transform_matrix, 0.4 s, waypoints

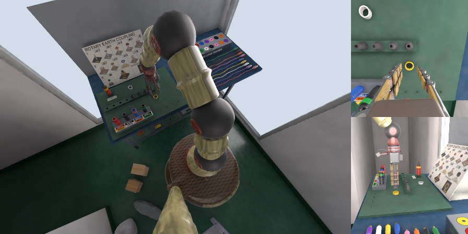R 594 22 936, 0 0 -100, 4 -100 0, 47. Camera 32 163 1737, 36 -20 -91, -48 -88 0
matrix: 0.999 0.044 -0.001 0.594 0.044 -0.999 0.001 0.022 -0.001 -0.001 -1.000 0.936; gripper: 0.047

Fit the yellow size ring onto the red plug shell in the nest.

matrix: 0.999 0.044 0.001 0.593 0.044 -0.999 0.000 0.023 0.001 0.000 -1.000 0.895
